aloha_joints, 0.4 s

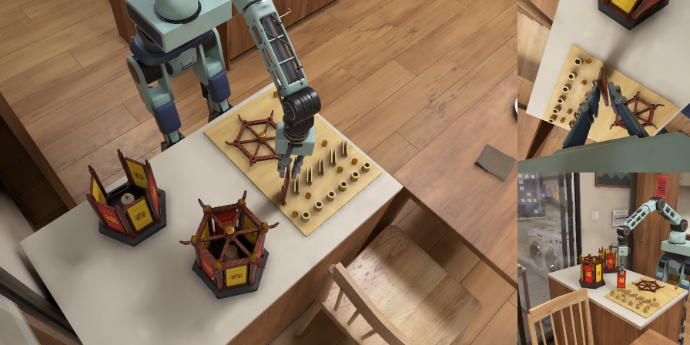R joints 7 55 -1 69 1 56 37, 647 -83 164, 0 0 -100, -71 -71 0, 21. Torso joints 436. Base. Camera 1043 -599 1190, -37 37 -85, 66 75 4
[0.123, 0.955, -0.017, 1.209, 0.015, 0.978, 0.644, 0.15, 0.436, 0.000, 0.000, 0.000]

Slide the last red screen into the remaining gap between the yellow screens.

[0.123, 0.955, -0.017, 1.208, 0.015, 0.978, 0.644, 0.00, 0.436, 0.000, 0.000, 0.000]
